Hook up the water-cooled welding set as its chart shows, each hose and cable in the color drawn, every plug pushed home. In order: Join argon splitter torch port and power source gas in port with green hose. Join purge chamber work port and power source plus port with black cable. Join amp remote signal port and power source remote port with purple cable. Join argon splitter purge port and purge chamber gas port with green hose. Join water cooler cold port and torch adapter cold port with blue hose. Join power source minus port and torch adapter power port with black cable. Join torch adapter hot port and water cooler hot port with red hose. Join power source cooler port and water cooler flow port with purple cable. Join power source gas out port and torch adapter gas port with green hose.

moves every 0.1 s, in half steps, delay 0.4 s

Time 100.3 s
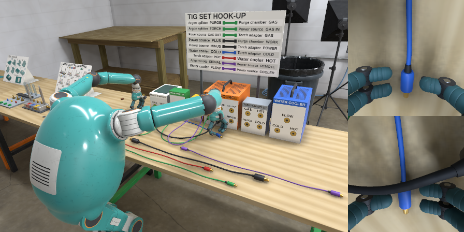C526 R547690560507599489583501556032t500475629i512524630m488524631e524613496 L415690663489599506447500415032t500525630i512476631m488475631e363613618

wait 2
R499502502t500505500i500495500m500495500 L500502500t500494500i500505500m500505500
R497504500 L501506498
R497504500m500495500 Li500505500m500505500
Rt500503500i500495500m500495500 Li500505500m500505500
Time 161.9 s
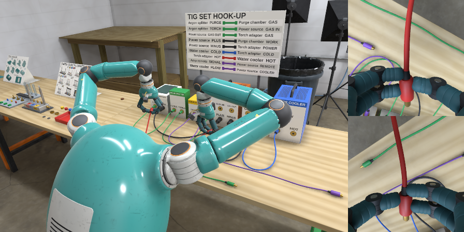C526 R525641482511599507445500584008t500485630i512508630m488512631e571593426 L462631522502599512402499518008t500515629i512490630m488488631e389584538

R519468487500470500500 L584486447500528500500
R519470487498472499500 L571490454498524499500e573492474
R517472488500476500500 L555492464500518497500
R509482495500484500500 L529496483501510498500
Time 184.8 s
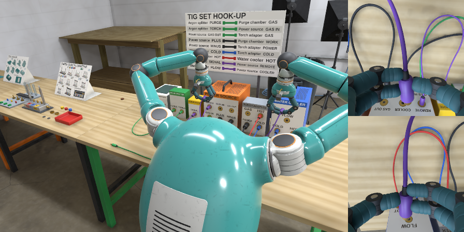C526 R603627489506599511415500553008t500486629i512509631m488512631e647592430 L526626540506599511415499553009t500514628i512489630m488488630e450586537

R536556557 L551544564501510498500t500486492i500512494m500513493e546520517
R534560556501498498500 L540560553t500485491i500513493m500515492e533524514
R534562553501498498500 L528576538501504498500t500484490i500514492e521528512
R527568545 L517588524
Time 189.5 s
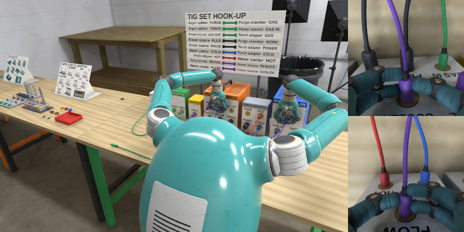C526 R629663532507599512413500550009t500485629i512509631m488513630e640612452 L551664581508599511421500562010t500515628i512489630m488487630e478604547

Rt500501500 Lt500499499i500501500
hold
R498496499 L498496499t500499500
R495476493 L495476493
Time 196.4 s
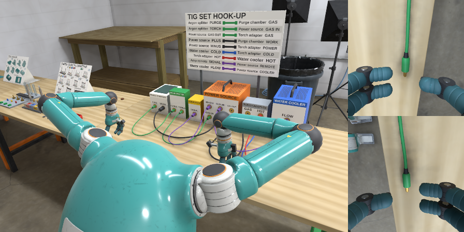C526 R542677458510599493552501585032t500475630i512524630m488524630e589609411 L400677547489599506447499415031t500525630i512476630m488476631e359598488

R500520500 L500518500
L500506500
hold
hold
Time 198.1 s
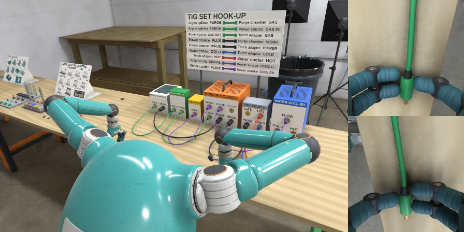C526 R543692458510599493552500585013t500483630i512513630m488513631e590618411 L399692548490599507447500415014t500517630i512485630m488487631e362602493

Rt500514492i500492494m500489494 Lt500495498i500501499m500504498
Rt500518489i500488492m500485492 Lt500488494i500505497m500509495
Ri500487492 Lt500482490i500509494m500514493
Rt500518488m500485491 Lt500483489i500512493m500514492
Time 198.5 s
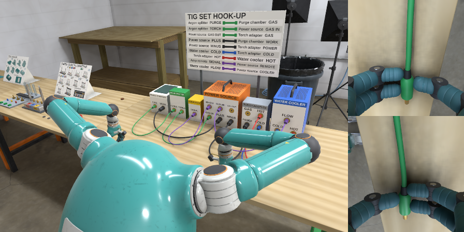C526 R543692458510599493552500585010t500483630i512509631m488512631e590618411 L399692548490599507447500415012t500517630i512490630m488487631e362602493

Rm500484491 Lt500484490m500514492
Ri500486492 Lt500484490i500513493
R499498502 L501496498
R494476501500498500500 L503474497m500515492
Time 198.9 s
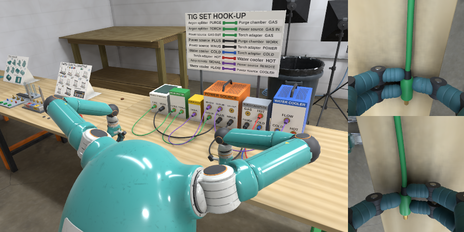C526 R543692458510599493552500585007t500485630i512509630m488511630e590618411 L399692547490599506447500415008t500515629i512491629m488488630e362602493

R493450499 L505444494
R491436498500492500500 L510420488500508500500
R492434501500484500500 L515408484500520500500
R494438501500474500500 L521404486500530500500
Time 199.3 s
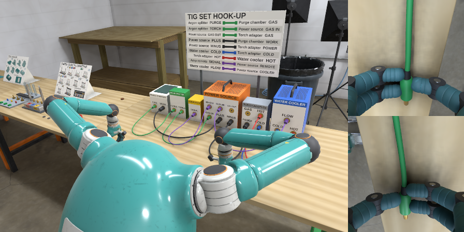C526 R542692458510599493552500585007t500485630i512508631m488511631e590618411 L399692547489599506447500415007t500514628i512491630m488489630e362602493

R497446500500468500500e499466494 L524404486499534502500
R497448500500464500500e495464496 L527406486499536502500
R499448502500464500500 L528410484500536500500
R497446503500464500500 L534418481500536500500
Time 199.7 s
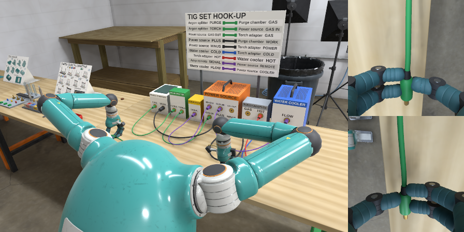C526 R541678458511599494544500590007t500485630i512508631m488511631e590612411 L402674545490599508439501421007t500514628i512491630m488489630e359598488

R497450500498464499500 L540428476499538502500
R497448503500464500500 L550436471500538500500
R496448502500464500500 L555446464500536500500
R492450504500464500500 L561458460497536500500
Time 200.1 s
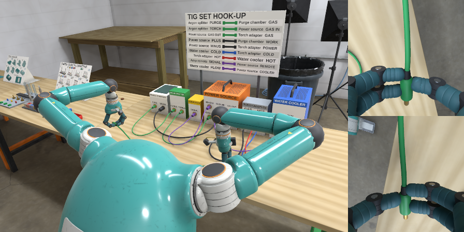C526 R540667458512599498519500598007t500485630i512508631m488511631e589604410 L408654541493599511420500440007t500514628i512491630m488489630e358595485

R491452505500464500500 L569466456497536500500
R489454507500464500500 L576474451500536500500
R487454507500464500500 L580478449500538500500e537488530
R482456509500464500500 L581482448500538500500
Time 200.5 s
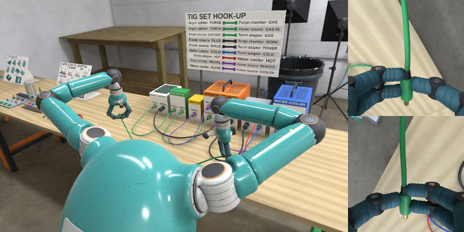C526 R539655459513599501492500600007t500485630i512508631m488511631e589600409 L419641534495599512407500464007t500514628i512491630m488489630e359594487

R480458509500464500500 L581480448498536499500
R477460510500464500500 L581484448498536499500
R476460511500464500500e482478516 L581482448498536499500
R474462513500464500500 L581482448500536500500
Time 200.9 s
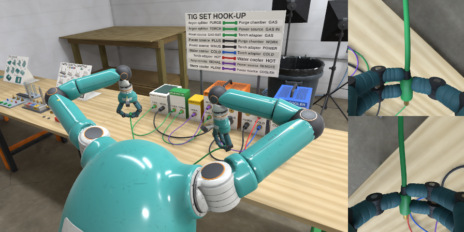C526 R537645460511599505465500594007t500485630i512508631m488511631e587596409 L436636524498599513400500492007t500514628i512491630m488489630e366593493

R470464514500464500500 L581482448500536500500
R467466515500464500500 L581480448498538499500e575480528
R466468516500466500500 L578482448498536499500e575478522
R465470518500466500500e475476521 L569484456498532499500e569484517
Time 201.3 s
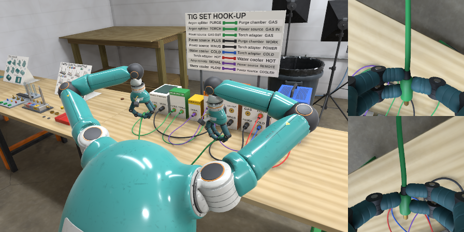C526 R532637463510599507441500581007t500485630i512508631m488511631e584592412 L453632512502599513402500519007t500514628i512491630m488489630e378590501

R467474515500468500500e476470514 L555488464500526500500e558488511
R480484509500480500500e485480506 L530492478500514500500
R492492504
hold
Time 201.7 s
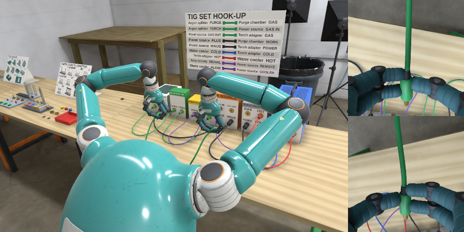C526 R525629466508599510422500563007t500485630i512508631m488511631e580589417 L471628501505599512411500545007t500514628i512491630m488489630e394586507

R500500500
hold
hold
hold
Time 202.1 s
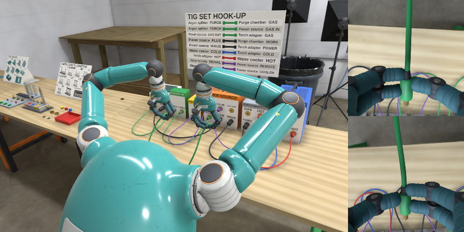C526 R521626468507599510415500552007t500485630i512508631m488511631e577585419 L476626497506599511415499553007t500514628i512491630m488489630e403585509

R503500500
hold
hold
hold
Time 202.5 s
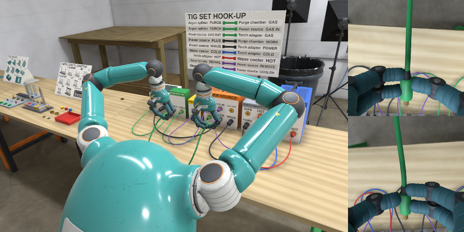C526 R521626468507599510415500553007t500485630i512508631m488511631e577585419 L476626497506599511415500552007t500514628i512491630m488489630e402585509

hold
hold
B503500500
B511499500
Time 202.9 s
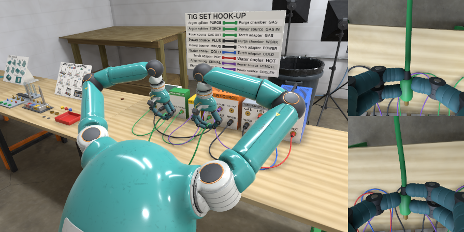C526 R521626468507599510415500553007t500485630i512508631m488511631e577585419 L476626497506599511415500552007t500514628i512491630m488489630e402585509

R500502503 B523497500
B536496500
B547495500
B555494499
B561493499
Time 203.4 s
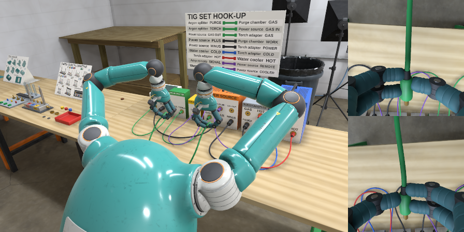C526 R522626470507599511415500553007t500485630i512508631m488511631e578585421 L477626499507599511415500552007t500514628i512491630m488489630e403585510

B563493500
B563493500
B560494500
B554495500
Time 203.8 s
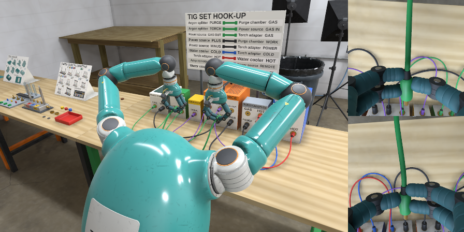C526 R536626487507599510415500553007t500485630i512508631m488511631e590585435 L491626516507599511415500553007t500514628i512491630m488489630e415585525

L498500499 B546495500
B535496499
B523497499
B511499500
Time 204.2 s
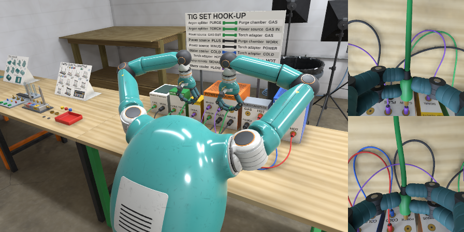C526 R553627508507599510415500553007t500485630i512508631m488511631e607585457 L508626538506599511415500553007t500514628i512491630m488489630e432585547

hold
hold
hold
hold
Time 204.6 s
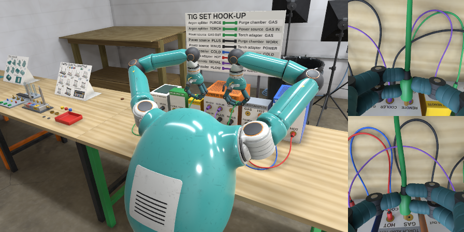C526 R562627519506599510415500553007t500485630i512508631m488511631e617585469 L517627549506599511415500553007t500514628i512491630m488489630e443585560

hold
hold
hold
R502502504 L500502500
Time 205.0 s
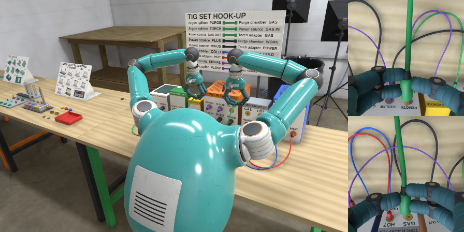C526 R561626519507599510415500553007t500485630i512508631m488511631e617585470 L517626548506599511415500553007t500514628i512491630m488489630e443585560

R510512523 L505508507
R519522546 L507518513
R529532570499498502500 L512528520
R536542583 L515534525
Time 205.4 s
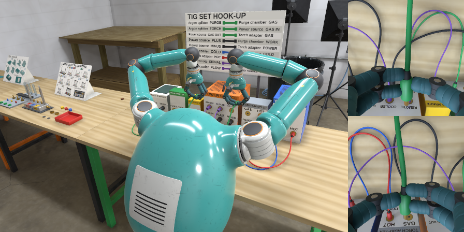C526 R561626519507599510415500553007t500485630i512508631m488511631e617585470 L517626549506599511415500553007t500514628i512491630m488489630e443585560

R535558577 L519540531
R530574565e495536525 L519544534
R520588545 L520544532
R513598526 L519542531
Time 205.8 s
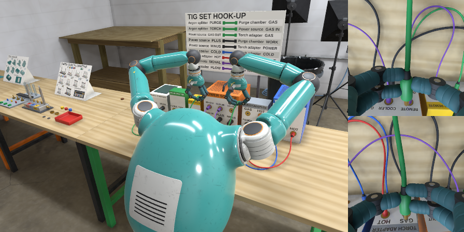C526 R566632530506599509415500552007t500485630i512508631m488511631e616589474 L519631552506599511415500553007t500514628i512491630m488489630e443587561

R515596517 L517542529
R520580519 L517538527
R531548525 L514530521
R539520529 L510522516
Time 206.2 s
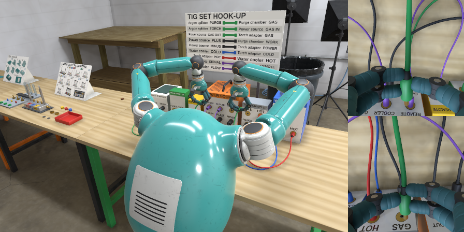C526 R572649543506599509415500552007t500485630i512508631m488511631e615597479 L523640559506599511415500553007t500514628i512491630m488489630e446591563

R526504519 L505510509
hold
hold
hold
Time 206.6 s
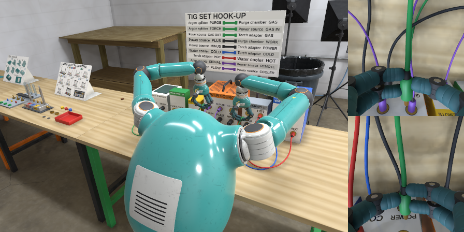C526 R577663547506599510415500552007t500485630i512508631m488511631e617607480 L526648564506599511415500553007t500514628i512491630m488489630e449596565

hold
hold
hold
R498498499
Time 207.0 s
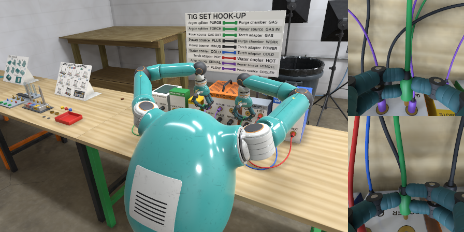C526 R579663549506599510414500552007t500485630i512508631m488511631e617608480 L527649565506599511415500553007t500514628i512491630m488489630e449597565

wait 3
R508498512
R515496523500498500500
R515498523
R512500520
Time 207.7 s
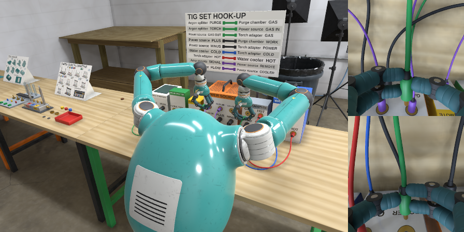C526 R579663549506599510415500552007t500485630i512508631m488511631e617608480 L527649565506599511415500553007t500514628i512491630m488489630e449597565

R512500517e492492507
R510498516e492492507
R509498515
R507502513
